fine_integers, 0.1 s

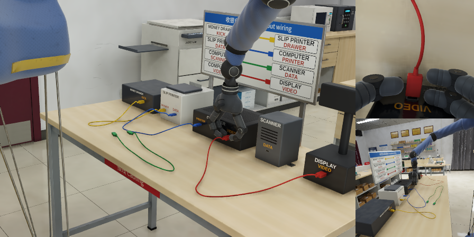R 753 -296 843, 3 2 -100, 6 100 2, 28, tips 0 -26 158, 15 24 160, -15 24 161. Base. Camera -562 -1204 1426, 72 63 -31, 67 -74 4
75335,-29641,84286,983,31088,296,2777,0,-2612,15806,1517,2440,15993,-1517,2389,16063,0,0,0

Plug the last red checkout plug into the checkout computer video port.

75030,-29612,84018,838,30915,238,2849,0,-2571,15813,1517,2490,15986,-1517,2430,16057,-9,-2,-4
